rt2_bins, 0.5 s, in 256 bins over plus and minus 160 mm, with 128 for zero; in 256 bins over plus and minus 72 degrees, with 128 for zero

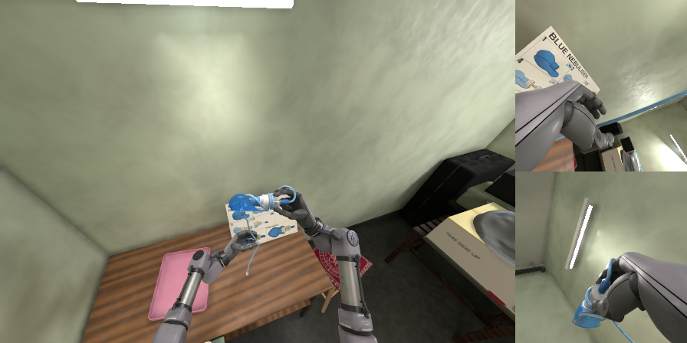R 594 -17 613, -28 89 35, 88 10 46, 27, tips 13 29 124, 23 71 125, 5 72 126, -12 43 56, -28 40 51. L 634 64 310, 15 -97 18, -98 -12 14, 36, tips 15 -21 125, 23 -72 125, 5 -72 126, -13 -73 121, -34 -74 109. Base. Head 6 40. Camera 245 9 1028, 76 8 -64, 10 -99 0

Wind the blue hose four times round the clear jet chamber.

0 128 128 128 128 128 128 221 128 128 128 128 128 128 128 128 128 128 128 128 128 128 128 128 127 128 128 128 128 214 128 122 128 127 135 128 128 136 128 128 135 128 129 135 128 128 128 128 128 128
